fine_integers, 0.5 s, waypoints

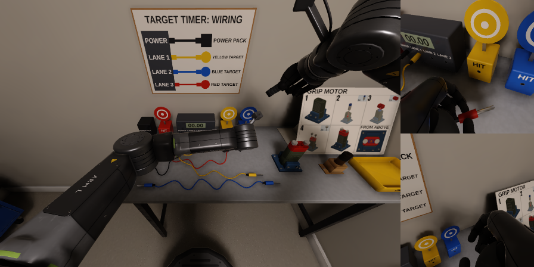R 486 -211 331, 40 39 -83, 70 -71 0, 15, tips 17 26 106, 17 68 107, 6 44 74, -10 40 66, -21 39 59. L 520 -158 48, 19 -45 -87, -73 -66 18, 2, tips 18 -34 106, 19 -57 107, 7 -45 63, -10 -42 57, -22 -42 51. Base. Head 0 38. Camera 114 -3 503, 74 0 -67, 0 -100 0
48606,-21131,33122,-26004,-10594,-7888,1470,1690,2593,10589,1731,6776,10730,573,4351,7394,-1002,4012,6587,-2125,3943,5941,51979,-15830,4848,25294,-10622,5062,159,1759,-3430,10580,1894,-5708,10702,662,-4470,6302,-1030,-4155,5667,-2179,-4167,5131,0,0,0,-4,6640

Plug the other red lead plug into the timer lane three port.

48605,-21136,33112,-26013,-10594,-7879,1493,1691,2586,10596,1723,6770,10723,614,4360,7364,-1011,4039,6516,-2095,3947,5945,52137,-9295,4503,26718,-5352,5192,0,1858,-4173,10249,2024,-4946,10389,663,-4422,6340,-1004,-4281,5594,-2136,-4148,5133,5,-6,-1,8,6635
